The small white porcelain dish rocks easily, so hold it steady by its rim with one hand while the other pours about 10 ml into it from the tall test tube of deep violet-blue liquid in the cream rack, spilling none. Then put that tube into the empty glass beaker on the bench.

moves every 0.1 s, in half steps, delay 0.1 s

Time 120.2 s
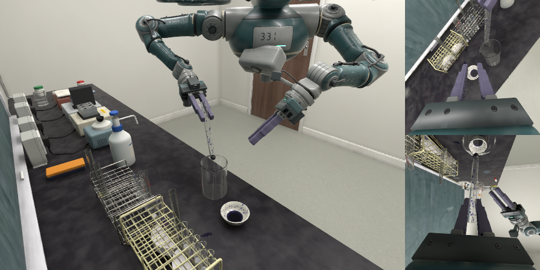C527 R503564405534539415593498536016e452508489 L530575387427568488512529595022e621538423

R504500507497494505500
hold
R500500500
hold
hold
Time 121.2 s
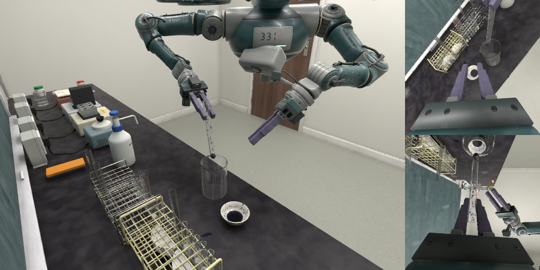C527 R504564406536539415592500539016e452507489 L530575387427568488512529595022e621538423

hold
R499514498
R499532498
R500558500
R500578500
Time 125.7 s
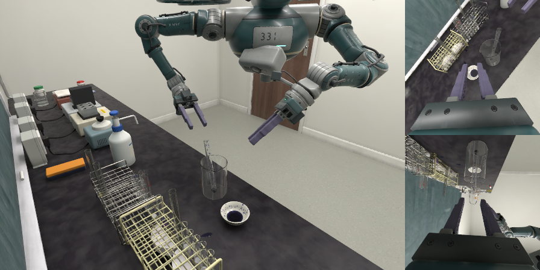C527 R495581426535539415592500538039e452508488 L530575387427568488512529595022e621538423

hold
hold
hold
hold
hold
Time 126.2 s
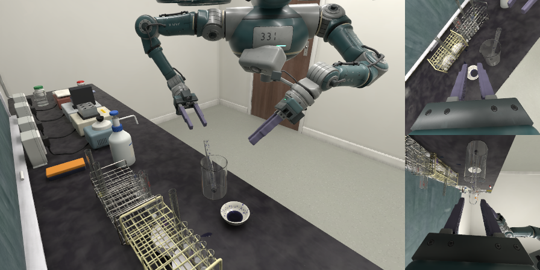C527 R495581426535539415592500538039e452508488 L530575387427568488512529595022e621538423

hold
hold
hold
hold
hold
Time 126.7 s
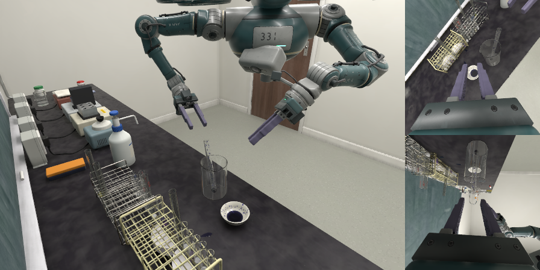C527 R495581426535539415592500538039e452508488 L530575387427568488512529595022e621538423

done
